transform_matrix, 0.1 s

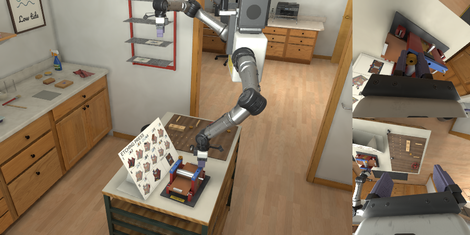R 544 -86 699, 0 0 -100, 0 -100 0, 94. L 265 545 154, 2 0 -100, 4 100 0, 23. Base. Camera 345 1841 1195, 4 -86 -50, -100 -5 1
right matrix: 1.000 0.000 0.000 0.544 0.000 -1.000 0.001 -0.086 0.000 -0.001 -1.000 0.699; gripper: 0.094
left matrix: -0.999 0.037 0.020 0.265 0.037 0.999 0.002 0.545 -0.020 0.003 -1.000 0.154; gripper: 0.023
base: 0.000 0.000 0.000

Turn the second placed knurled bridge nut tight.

right matrix: 1.000 0.000 0.000 0.544 0.000 -1.000 0.000 -0.087 0.000 0.000 -1.000 0.699
left matrix: -0.990 0.141 0.017 0.264 0.141 0.990 0.009 0.545 -0.016 0.011 -1.000 0.154; gripper: 0.038
